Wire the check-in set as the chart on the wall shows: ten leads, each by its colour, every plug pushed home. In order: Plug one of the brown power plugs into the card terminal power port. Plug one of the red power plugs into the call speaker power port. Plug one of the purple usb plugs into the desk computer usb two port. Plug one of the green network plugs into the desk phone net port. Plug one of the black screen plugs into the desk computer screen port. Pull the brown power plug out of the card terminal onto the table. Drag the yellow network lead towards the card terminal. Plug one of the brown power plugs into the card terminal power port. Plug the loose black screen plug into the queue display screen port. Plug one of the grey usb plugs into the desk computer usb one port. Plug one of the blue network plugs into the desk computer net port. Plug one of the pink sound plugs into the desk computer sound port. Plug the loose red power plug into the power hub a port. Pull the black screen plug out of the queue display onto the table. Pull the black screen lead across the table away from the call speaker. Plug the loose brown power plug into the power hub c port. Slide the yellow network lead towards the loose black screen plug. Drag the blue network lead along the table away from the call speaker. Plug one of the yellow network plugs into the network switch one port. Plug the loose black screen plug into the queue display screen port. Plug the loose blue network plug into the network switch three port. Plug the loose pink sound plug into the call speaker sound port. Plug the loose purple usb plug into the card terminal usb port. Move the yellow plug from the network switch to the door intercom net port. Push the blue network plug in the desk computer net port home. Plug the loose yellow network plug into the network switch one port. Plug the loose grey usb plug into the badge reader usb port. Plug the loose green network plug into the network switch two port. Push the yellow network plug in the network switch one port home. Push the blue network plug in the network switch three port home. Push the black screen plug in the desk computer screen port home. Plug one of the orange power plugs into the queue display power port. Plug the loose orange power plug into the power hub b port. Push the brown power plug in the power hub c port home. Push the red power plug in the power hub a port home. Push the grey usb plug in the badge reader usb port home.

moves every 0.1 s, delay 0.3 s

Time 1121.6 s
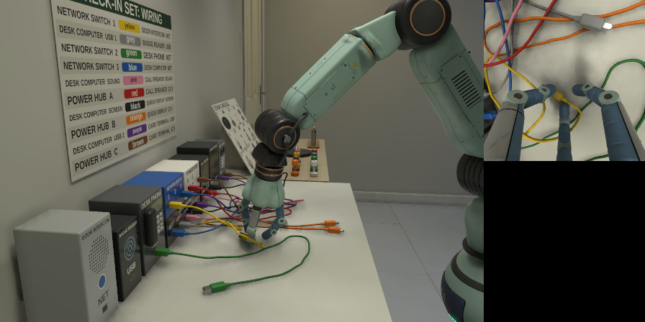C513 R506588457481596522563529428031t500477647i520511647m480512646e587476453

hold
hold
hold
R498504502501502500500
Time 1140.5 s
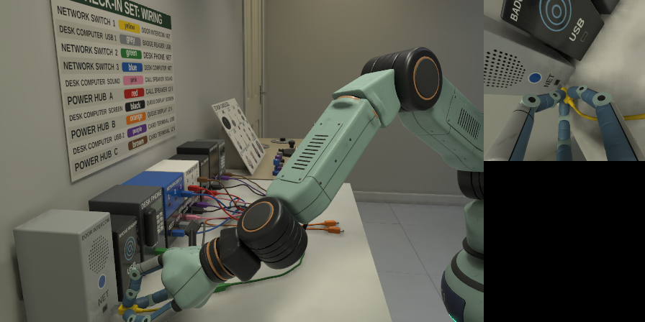C513 R456584383416552517551585490008t500494645i513507646m487507646e566505417

R496502498t501501499
R496502499t501501499i483496491
Rt501501500
R498501500t501501500
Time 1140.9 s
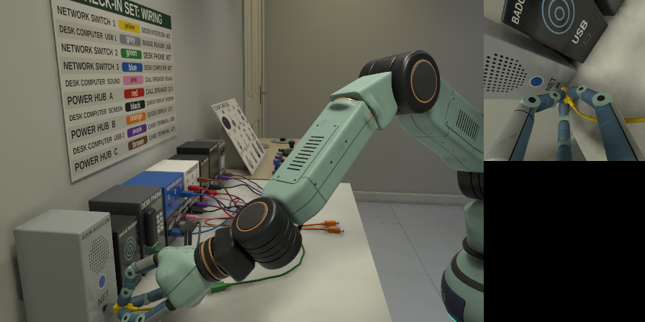C513 R454585383416552517550586489008t500494645i512507646m487507646e565507416

R497500500t501501500
Rt501501500i484497492
R498500501t501502499i482496491m516496492
Rt501504498i481495489m518495490
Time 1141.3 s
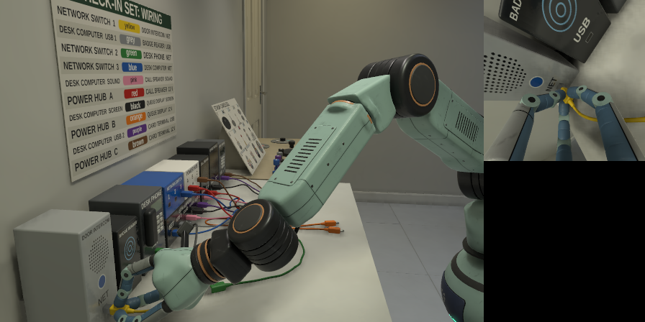C513 R453585382416552517550586490008t500494645i512507646m487507646e565507416

Rt501505497i480495488m520494489
Rt501504497i481495489
Rt501506497i477493486m522493487
R498500500t501511494i471489481m528490482
